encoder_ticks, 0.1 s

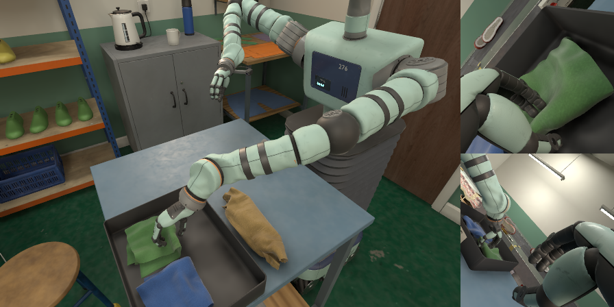R joints 127 104 -136 144 -24 -25 128, 438 -192 204, 47 36 -81, 63 50 59, 30, tips 13 18 104, 17 61 105, 3 61 105. L joints 92 24 -95 39 81 -44 64, 747 106 24, 9 0 -100, -100 0 -9, 32, tips 13 -17 104, 18 -62 105, 3 -62 105. Torso joints 200. Base. Camera 821 516 576, -41 -68 -60, -85 52 -1
3495,3228,496,3690,1778,1763,3502,30,13,18,104,17,61,105,3,61,105,3092,2322,968,2489,2973,1545,2779,32,13,-17,104,18,-62,105,3,-62,105,200,0,0,2048

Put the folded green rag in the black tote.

3495,3228,496,3690,1778,1763,3502,30,13,18,104,17,60,105,3,61,105,3094,2327,966,2499,2970,1543,2787,32,13,-17,104,18,-62,105,3,-62,105,200,0,0,2048
